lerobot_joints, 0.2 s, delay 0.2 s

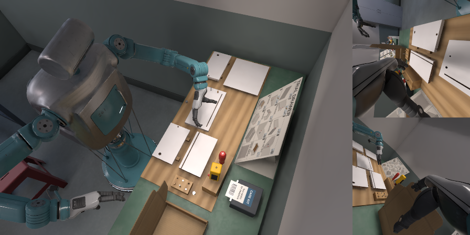R joints 64 108 -56 122 141 -33 -49, 416 -356 308, 32 28 -91, 68 59 43, 96, tips 15 -12 123, 21 106 124, 4 106 125. L joints 44 39 -25 101 -107 74 97, 559 205 161, 62 -4 -79, 17 98 9, 96, tips 15 28 114, 21 -121 115, 4 -121 116. Torso joints 306. Base. Camera 800 -371 1172, -32 42 -85, 89 45 -11
{"right_j1.pos": 63.5, "right_j2.pos": 107.7, "right_j3.pos": -56.4, "right_j4.pos": 121.6, "right_j5.pos": 140.6, "right_j6.pos": -33.1, "right_j7.pos": -48.8, "right_grip.pos": 100, "right_thumb_x.pos": 15.1, "right_thumb_y.pos": -12.1, "right_thumb_z.pos": 123.1, "right_index_x.pos": 21.2, "right_index_y.pos": 105.7, "right_index_z.pos": 124.2, "right_middle_x.pos": 4.1, "right_middle_y.pos": 106.4, "right_middle_z.pos": 125.3, "left_j1.pos": 44.4, "left_j2.pos": 38.7, "left_j3.pos": -25.4, "left_j4.pos": 100.6, "left_j5.pos": -106.7, "left_j6.pos": 73.8, "left_j7.pos": 96.9, "left_grip.pos": 100, "left_thumb_x.pos": 15.0, "left_thumb_y.pos": 27.8, "left_thumb_z.pos": 113.8, "left_index_x.pos": 21.0, "left_index_y.pos": -120.5, "left_index_z.pos": 114.8, "left_middle_x.pos": 4.5, "left_middle_y.pos": -121.1, "left_middle_z.pos": 115.6, "t1.pos": 305.7, "forward.pos": 0.0, "left.pos": 0.0, "turn_left.pos": 0.0}

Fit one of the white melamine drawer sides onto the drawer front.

{"right_j1.pos": 63.5, "right_j2.pos": 107.7, "right_j3.pos": -56.4, "right_j4.pos": 121.6, "right_j5.pos": 140.6, "right_j6.pos": -33.1, "right_j7.pos": -48.7, "right_grip.pos": 100, "right_thumb_x.pos": 15.0, "right_thumb_y.pos": -12.0, "right_thumb_z.pos": 123.1, "right_index_x.pos": 21.2, "right_index_y.pos": 105.6, "right_index_z.pos": 124.3, "right_middle_x.pos": 4.0, "right_middle_y.pos": 106.3, "right_middle_z.pos": 125.3, "left_j1.pos": 42.9, "left_j2.pos": 49.3, "left_j3.pos": -20.3, "left_j4.pos": 93.3, "left_j5.pos": -96.2, "left_j6.pos": 82.2, "left_j7.pos": 99.8, "left_grip.pos": 100, "left_thumb_x.pos": 15.1, "left_thumb_y.pos": 27.2, "left_thumb_z.pos": 114.0, "left_index_x.pos": 21.0, "left_index_y.pos": -121.3, "left_index_z.pos": 114.4, "left_middle_x.pos": 4.7, "left_middle_y.pos": -121.5, "left_middle_z.pos": 115.4, "t1.pos": 305.7, "forward.pos": -0.1, "left.pos": 0.1, "turn_left.pos": 0.0}
